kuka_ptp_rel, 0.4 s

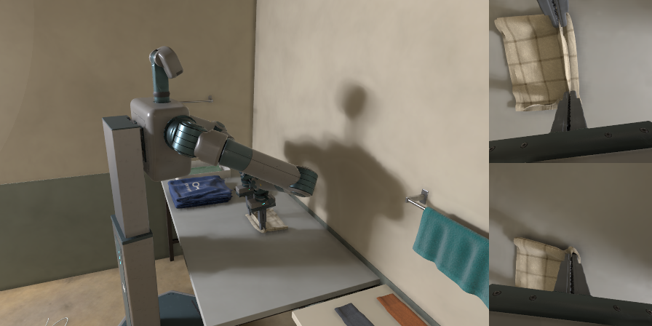R joints 68 35 -110 114 -129 68 11, 477 -139 31, 11 4 -99, -98 17 -10, 2. L joints 69 17 -108 102 57 -70 -5, 502 11 31, 10 -4 -99, -98 16 -10, 2. Torso joints 835. Base. Camera -331 -1260 900, 49 79 -36, 85 -52 2

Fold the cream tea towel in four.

R: PTP_REL {A1 -0.33, A2 -0.35, A3 0.06, A4 -1.93, A5 0.32, A6 -1.00, A7 -1.23}
R: GRIP(1.3)
L: PTP_REL {A1 -0.54, A2 -0.31, A3 0.10, A4 -2.34, A5 -0.03, A6 1.29, A7 -1.66}
L: GRIP(0.6)
